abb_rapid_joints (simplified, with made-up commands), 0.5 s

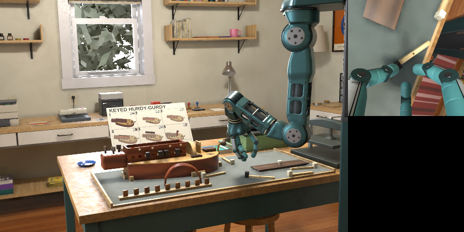R joints 5 -5 128 -36 -107 -154, 290 -116 99, -32 -5 -94, -58 80 16, 29, tips 0 -23 152, 19 11 152, -20 12 152. Torso joints 683. Base. Camera -114 1446 503, 42 -90 -14, -91 -42 -3
MoveAbsJ [4.9,-5.2,128.0,-35.8,-107.2,-153.6], v10, fine, tool0;
g_MoveTo 28.9;
Set_thumb [0.0,-22.7,152.1];
Set_index [19.3,11.1,152.2];
Set_middle [-20.1,11.6,152.0];
Set_torso [683.3];
Set_base [0.0,0.0,0.0];

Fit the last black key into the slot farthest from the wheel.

MoveAbsJ [4.4,-6.9,123.4,-35.1,-102.4,-149.0], v60, fine, tool0;
g_MoveTo 28.6;
Set_index [19.4,11.0,152.1];
Set_middle [-20.1,11.9,152.0];
Set_base [1.3,0.0,0.2];
